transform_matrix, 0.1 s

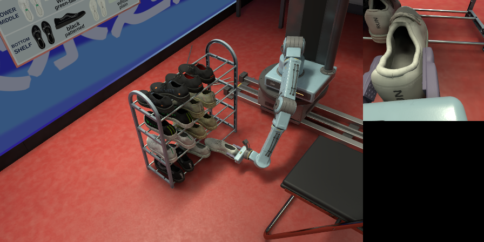R 601 -45 104, -3 -100 -5, -97 2 25, 54. Base. Camera 1738 741 1593, -51 -54 -67, -66 75 -10
matrix: 0.251 -0.967 -0.029 0.601 -0.056 0.016 -0.998 -0.045 0.966 0.253 -0.050 0.104; gripper: 0.054
base: 0.000 0.000 0.000

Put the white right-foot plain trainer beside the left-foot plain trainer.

matrix: 0.250 -0.968 -0.026 0.610 -0.053 0.013 -0.999 -0.047 0.967 0.251 -0.048 0.103; gripper: 0.046
